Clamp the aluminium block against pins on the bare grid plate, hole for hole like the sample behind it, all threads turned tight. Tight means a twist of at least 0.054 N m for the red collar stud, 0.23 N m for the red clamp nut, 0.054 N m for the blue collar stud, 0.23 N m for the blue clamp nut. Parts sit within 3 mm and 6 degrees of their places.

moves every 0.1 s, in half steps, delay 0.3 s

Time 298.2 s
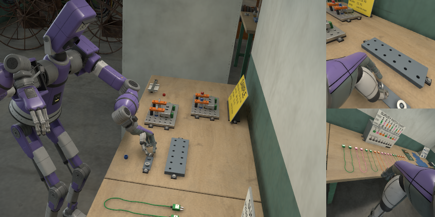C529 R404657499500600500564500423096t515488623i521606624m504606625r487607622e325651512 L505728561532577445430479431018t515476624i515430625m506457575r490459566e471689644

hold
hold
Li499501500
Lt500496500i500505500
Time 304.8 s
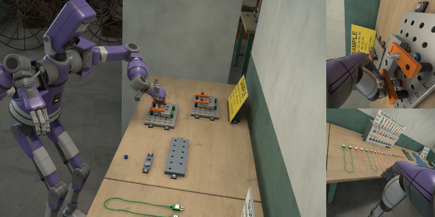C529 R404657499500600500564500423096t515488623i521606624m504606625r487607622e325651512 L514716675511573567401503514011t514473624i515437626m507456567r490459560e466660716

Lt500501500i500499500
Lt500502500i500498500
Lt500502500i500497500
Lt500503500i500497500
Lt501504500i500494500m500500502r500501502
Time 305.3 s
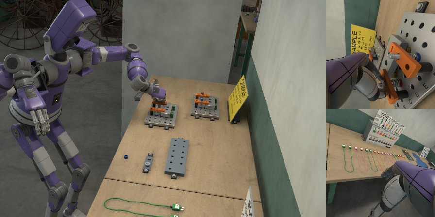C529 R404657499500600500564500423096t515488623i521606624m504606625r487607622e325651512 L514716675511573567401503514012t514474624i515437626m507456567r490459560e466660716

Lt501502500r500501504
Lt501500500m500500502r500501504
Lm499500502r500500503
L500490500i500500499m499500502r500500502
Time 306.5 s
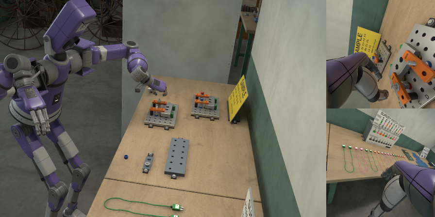C529 R404657499500600500564500423096t515488623i521606624m504606625r487607622e325651512 L513704670510579560401503514019t515477624i515429625m506456573r490460566e465656717

L490502397482500502500
L491502399483500504500
L492502394482500502500
L491504396482500502500e521504428
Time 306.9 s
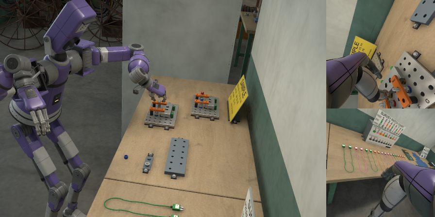C529 R404657499500600500564500423096t515488623i521606624m504606625r487607622e326651512 L511704644508588547401502513019t515477624i515429625m506457574r490460566e477657698

L493504397482502502500e517502427
L491504399482502502500e513508426
L491506399483500504500e508512422
L493508397485500502500e504510420
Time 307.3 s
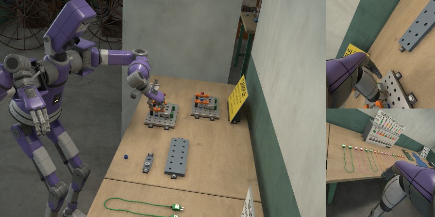C529 R404657499500600500564500423096t515488623i521606624m504606625r487607622e326651512 L509705624506593536401502513019t515477624i515429625m506457574r490460566e481658685

L491510396486500501500e498514421
L491512399486500501500e494512422
L493512397485502502500e490510421
L491514399485502502500e486512423
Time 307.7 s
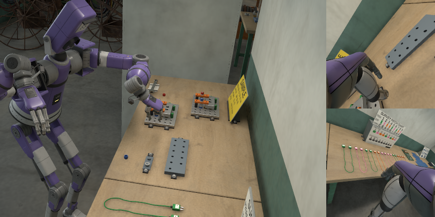C529 R404657499500600500564500423096t515488623i521606624m504606625r487607622e326651512 L507706600504597525401501513019t515477624i515429625m506457574r490460566e483660668

L491512396485500502500e480510420
L491512396486500501500e474510421
L493512400484500500500e470510422
L493522408486500501500e468514431
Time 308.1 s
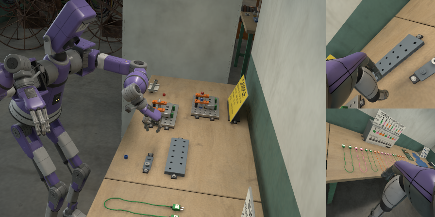C529 R404657499500600500564500423096t515488623i521606624m504606625r487607622e326651512 L505709577502599514401500513019t515477624i515429625m506457574r490460566e480662650

L496536427489500501500e468518442
L497546452492502500500
L500550476
L501542493499500499500
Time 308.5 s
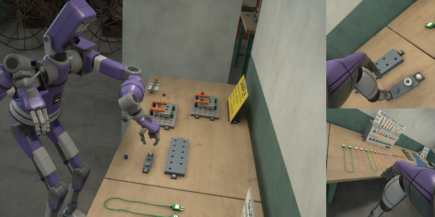C529 R404657499500600500564500423096t515488623i521606624m504606625r487607622e326651512 L503712554500600504401500513019t515477624i515429625m506457574r490460566e474665632

L501518499
hold
hold
hold
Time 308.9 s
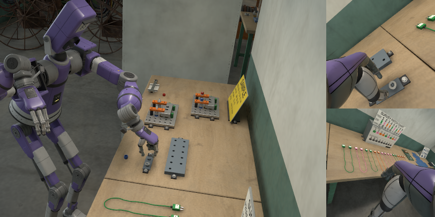C529 R404657499500600500564500423096t515488623i521606624m504606625r487607622e326651512 L503723547500600500401500513019t515477624i515429625m506457574r490460566e469670626

hold
L501500501
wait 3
L500510492
L499522483
L498530482
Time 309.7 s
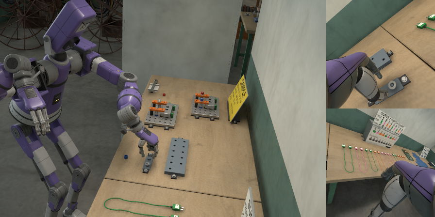C529 R404657499500600500564500423096t515488623i521606624m504606625r487607622e325651512 L503723548500600500401500513019t515477624i515429625m506457574r490460566e469670626

L499532486
L498526493
L500516500
L500510500
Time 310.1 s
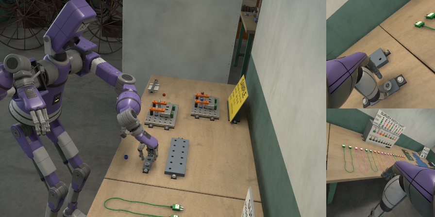C529 R404657499500600500564500423096t515488623i521606624m504606625r487607622e326651512 L503728544500600500401500513019t515477624i515429625m506457574r490460566e466673622

hold
hold
hold
Lt500496500i500503500
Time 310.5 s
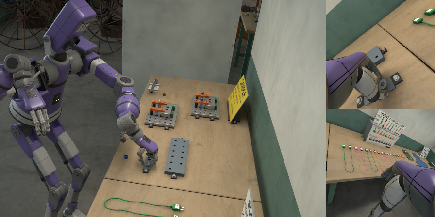C529 R404657499500600500564500423096t515488623i521606624m504606625r487607622e326651512 L503731544500600500401500513019t515477624i515429625m506457574r490460566e465674622

hold
Lt500496500i500503500
Lt500496500i500504500
hold
Lt500497500i500504500
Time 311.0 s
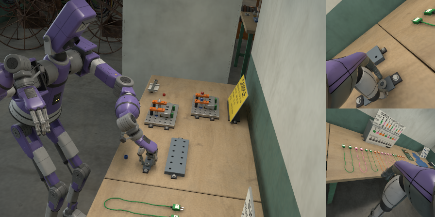C529 R404657499500600500564500423096t515488623i521606624m504606625r487607622e326651512 L503731544500600500401500513015t515474624i515431625m506457574r490460566e465674622

Lt500501500i500504500
Lt500497499i500503499
Lt501492498i501506498m500500497r500500498
Lt501491498i501506498r500500497
L500486503m500500497r500500497
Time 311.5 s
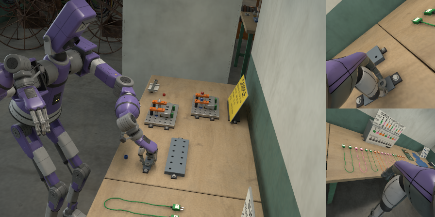C529 R404657499500600500564500423096t515488623i521606624m504606625r487607622e326651512 L503731544500600500401500513011t515472624i515435626m506457574r490460566e465674622

L500464508i500507498m500500497r500500497
L503452530500492500500m500500497r500500497e526476531
L505458563500478500500m500500497r500500497e537480549
L507472589499468501500e539492564
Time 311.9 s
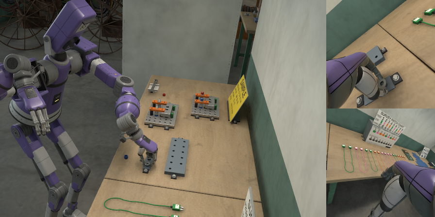C529 R404657499500600500564500423096t515488623i521606624m504606625r487607622e326651512 L503730544500600500401500513009t515470624i516436625m506457571r490460563e466673622

L507480603499462501500t500492498m500500497r500499497e537498573
L508482611501460501500
L508484611501462501500m500500497r500499498
L508486609501462501500
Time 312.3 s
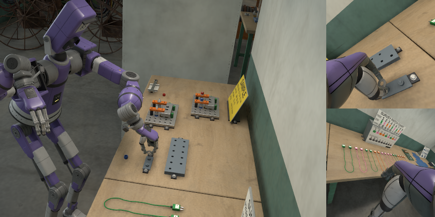C529 R404657499500600500564500423096t515488623i521606624m504606625r487607622e325651512 L504721556500600499400500499009t516470624i515436625m506457568r490460559e473670632

L508486609501462501500i500502500m500499498r500499499e520488571
L508486609501462501500t499505502i499495502m500500510r500501509e520464574
L508484609501462501500t499502502i499498502e517450571
L506484610501462501500t500500502e513444573
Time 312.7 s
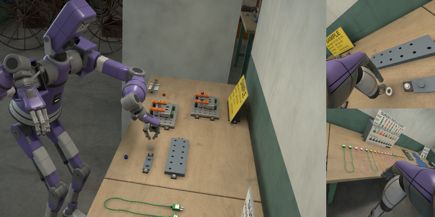C529 R404657499500600500564500423096t515488623i521606624m504606625r487607622e325651512 L505717580500600499404500471000t516463622i516442623m507457564r490459557e479671649

L506484610501462501500t500497501i500503501e506442575
L506488578501472501500t500495500i500504500e502458549
L503494532t500495500i501505500
Lt500495500i501506500
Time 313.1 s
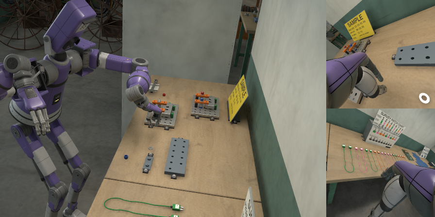C529 R404657499500600500564500423096t515488623i521606624m504606625r487607622e326651512 L507714604501600499416500446002t515465624i515439625m507457573r490460565e483661665

Lt500496500i501505500
Lt500498499
Lt501493498i501507498m500500499r500500499
Lt500495499i500503499
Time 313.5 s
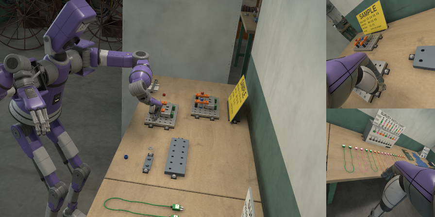C529 R404657499500600500564500423096t515488623i521606624m504606625r487607622e325651512 L508712614500600499423500436000t515459625i516445626m507457574r490460566e483656672

Lt500508502i499489502
Lt500521503i498469502
Lt500542501i499455499m500500501r500500501
Lt501543498i500465497
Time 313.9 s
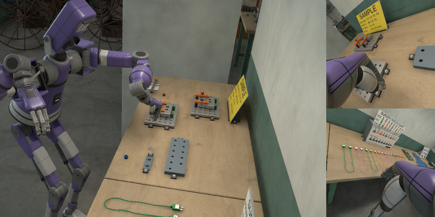C529 R404657499500600500564500423096t515488623i521606624m504606625r487607622e326651512 L508712614500600500423500436000t515458625i516446626m507457573r490460565e483656672

Lt500533495i500477495
Lt500517496i500491497
hold
hold
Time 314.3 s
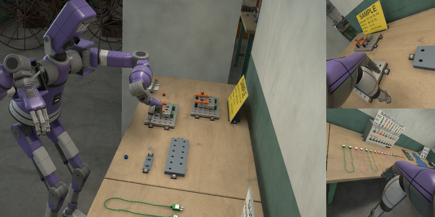C529 R404657499500600500564500423096t515488623i521606624m504606625r487607622e326651512 L508712614500600500423500436057t515501626i515402626m507457574r490460566e483656672

hold
hold
L498486490t500494501i500501500e501482490
L496478478t500488501i500507500e501466474
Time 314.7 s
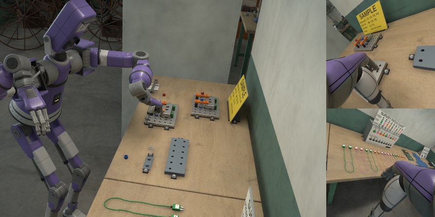C529 R404657499500600500564500423096t515488623i521606624m504606625r487607622e326651512 L508712614500600500423500436070t515512623i515398625m507457574r490460566e483656672

L492498452500502500500t500486500i500510500e500464449
L487526427500504500500t500488496i500508499e495470421
L487540416500504500500t500488489i500509490e492498410
L487542416500504500500t501488484i501512483e488520414
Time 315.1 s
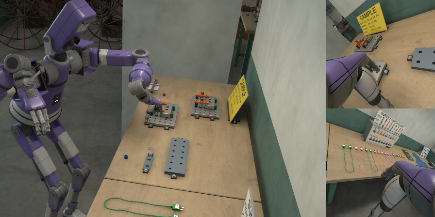C529 R404657499500600500564500423096t515488623i521606624m504606625r487607622e326651512 L507711608500600500423500436054t515501624i515407626m507457574r490460566e483651666

L487546416t501490487i501510484e482530415
L488542423500504500500t500491492i501510491
L488546447t499497498i500503498
L496542475t500496499i500504500
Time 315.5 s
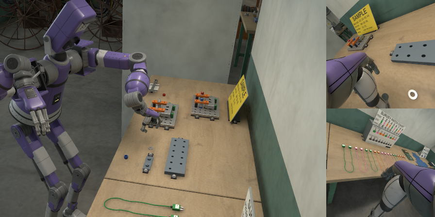C529 R404657499500600500564500423096t515488623i521606624m504606625r487607622e325650512 L504720590500600500421500438031t517485609i516422610m507457574r490460566e480653647

L500526492t500498500i500501500
L499510499499500499500t501496499i501504499m500500497r500500497
Li500502500m499500500r500500501
Lt500500499i500502500r500500501
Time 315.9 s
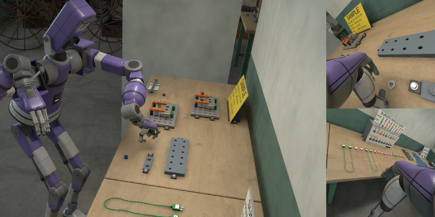C529 R404657499500600500564500423096t515488623i521606624m504606625r487607622e325650512 L502728582500600501421500439024t516480607i516426608m507457574r490460566e477658639

L503502500t500501500i500500501m500500502
L508514494t500500501
L512528489i500499500
L511534491
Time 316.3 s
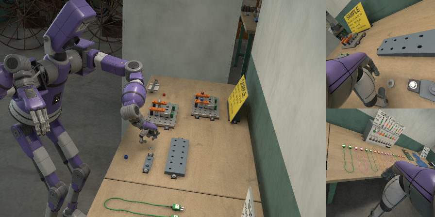C529 R404657499500600500564500423096t515488623i521606624m504606625r487607622e325650512 L502728582500600500421500439020t516478606i517429608m506457574r490460566e477659639

L508532494
L503526497
L500518500
L500512500
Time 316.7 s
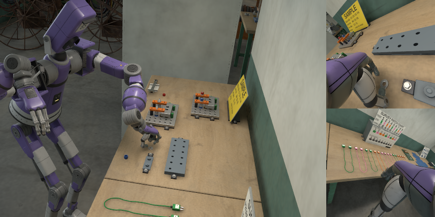C529 R404657499500600500564500423096t515488623i521606624m504606625r487607622e325650512 L505735580500600500421500439020t517478607i517428608m506457574r490460566e475663636

L500504500
hold
hold
Lt500497500i500502501
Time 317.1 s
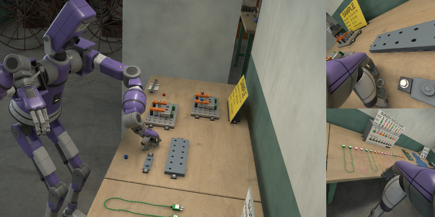C529 R404657499500600500564500423096t515488623i521606624m504606625r487607622e325650512 L505737580500600500421500439020t517478607i517428607m506457574r490460566e475665635

Lt501495500i501505501
hold
Li500505500
Li500505500
Lt500499500i500505500
Lt500498500i501505500
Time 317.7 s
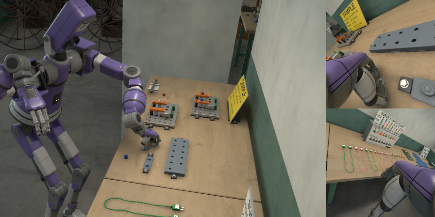C529 R404657499500600500564500423096t515488623i521606624m504606625r487607622e325650512 L505737580500600500421500439014t517474607i518432608m506457574r490460566e475665635

Lt500497500i501505500
Lt500499499i500501499
Lt500497498i500503498m500500497r500500497
hold
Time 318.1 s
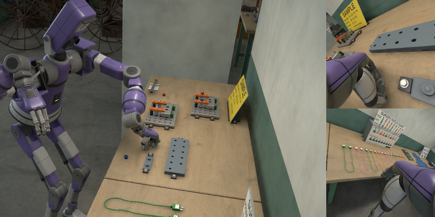C529 R404657499500600500564500423096t515488623i521606624m504606625r487607622e325650512 L505737580500600500421500439010t517472607i518437608m506457574r490460566e475665635

Lt500496499i501505499m500500497r500500497
Lm500500497r500500497
Lm500500497r500500497
Li501505498m500500497r500500497
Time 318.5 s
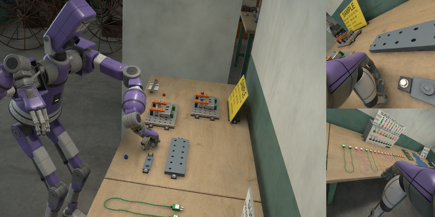C529 R404657499500600500564500423096t515488623i521606624m504606625r487607622e325650512 L505737580500600500421500439009t518471606i518437608m506457572r490460563e475665635

hold
L501496501m500500497r500499498
L501488501e503486503
L500482500
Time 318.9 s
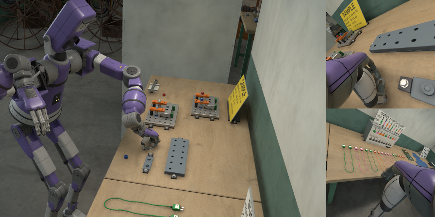C529 R404657499500600500564500423096t515488623i521606624m504606625r487607622e325650512 L505737580500600500421500439009t518471607i518437608m506457568r490460560e475665635

L500480500m500499498r500499499
L500480500t500496498i500506498
L500484500
L500490500i501505498
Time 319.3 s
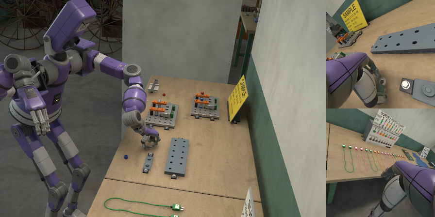C529 R404657499500600500564500423096t515488623i521606624m504606625r487607622e325651512 L505735580500600500420500439009t518471607i518438608m506457566r490459558e476663635

Lt500498498i501504498m500500502r500500501
hold
Lm500500503r500501502
L501496501t500498499
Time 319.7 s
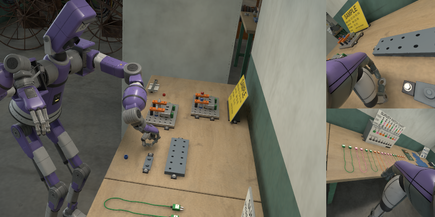C529 R404657499500600500564500423096t515488623i521606624m504606625r487607622e325651512 L505732580500600500421500439009t518471607i518438609m506456564r490458558e476661636

L500478508500498500500
L501462523500496500500
L503462556499488501500
L507470589499482501500e526474576
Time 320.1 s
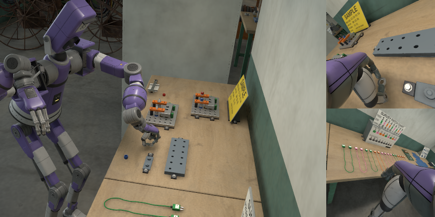C529 R404657499500600500564500423096t515488623i521606624m504606625r487607622e325651512 L505731581500600500421500439009t518471607i518438609m506456567r490459560e476661636

L507474603500480500500e523476585
L506476604501478501500e516480587
L506478604501478501500e511482584
L507474603501478501500t500497498i501505497e505478585
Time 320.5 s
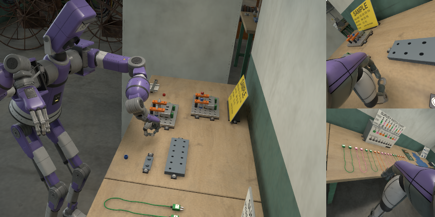C529 R404657499500600500564500423096t515488623i521606624m504606625r487607622e325651512 L506723595500600499427500432009t518471607i518438608m506456567r490459560e480656647

L506476607501478501500m500500499r500500499e498466587
L506474604500480500500t500496498m500500498r500499499e492468584
L506478602501480501500r500499498e488482583
L506478602501478501500e484492582
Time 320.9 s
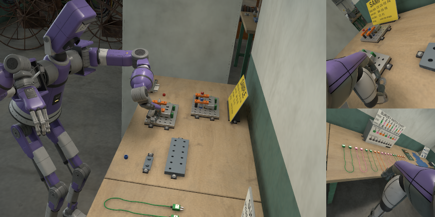C529 R404657499500600500564500423096t515488623i521606624m504606625r487607622e325651512 L507717621500600499441500419009t518471607i518438608m506456567r490459560e483649672

L507474603501478501500m500500499e477490586
L507480597501480501500t500497498
L504500573500486500500
L502520542501492499500t500498498i500504498m500500501r500500501
